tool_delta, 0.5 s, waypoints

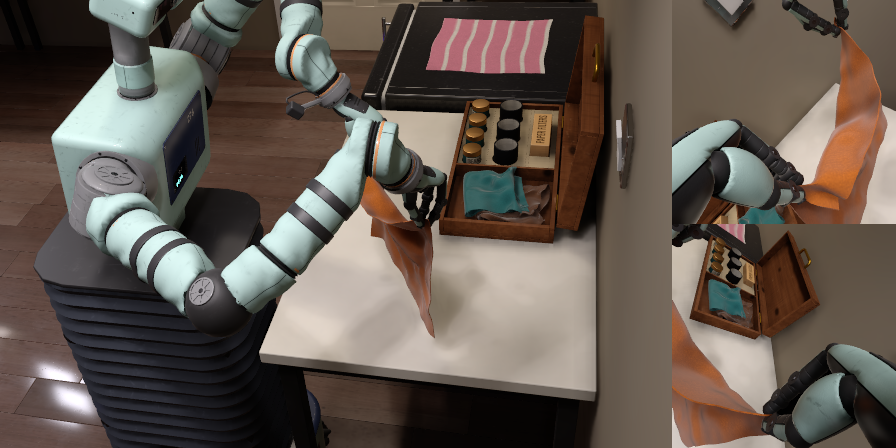R 58 786 979, 0 100 0, 80 0 60, 0, tips 10 27 104, 17 35 103, 4 37 105. L -24 792 1163, 0 100 0, -97 0 24, 0, tips 11 -32 106, 18 -42 106, 3 -42 106. Base. Camera 1087, -6 62 78, 100 10 0

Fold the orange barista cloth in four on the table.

R508494507500500494501t502507498i500498499m499498499 L505532522499500493500t503477491i498514494m501506497 B500500500
